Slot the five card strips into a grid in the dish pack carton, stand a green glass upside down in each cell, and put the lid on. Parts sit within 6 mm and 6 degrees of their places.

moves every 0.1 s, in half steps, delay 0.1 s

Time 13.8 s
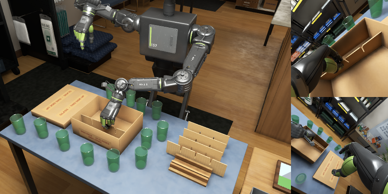C537 R434645553499600500462500407043t515507625i516586626m506544574r490540566l479539560e416621647 L462726491497600495553506585000t515460624i523446626m506448625r490457556l478458551e556667512

L504502501500502500500
L504502501501504499500
L504504501501504499500t501487495m500506497
L504504501
L506506503
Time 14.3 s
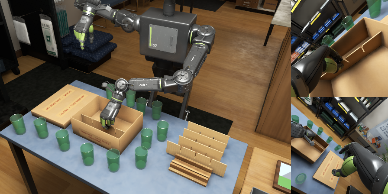C537 R434645553499600500462500407043t515507625i516586626m506544574r490540566l479539560e416621647 L462726490497600496555505583000t515460624i523446626m506448625r490457556l478458551e556667512

L506506503
hold
Lt500490497i499505498m500504498
Lt500497499i500502499m500502499
Lt500501500i500499500m500499500
Lt500503500i500497500m500497500
hold
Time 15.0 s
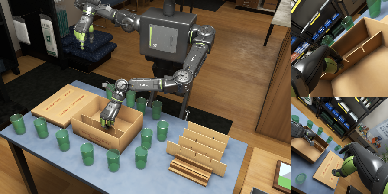C537 R434645554499600500462500407043t515507625i516586626m506544574r490540566l479539560e416621647 L462726490497600496555505583000t516461624i524445626m507447625r490457556l478458551e556667512

hold
Li500499500m500498500r500501502l500501501
Lr500503503l501503503
L506498503r500502506l500501504
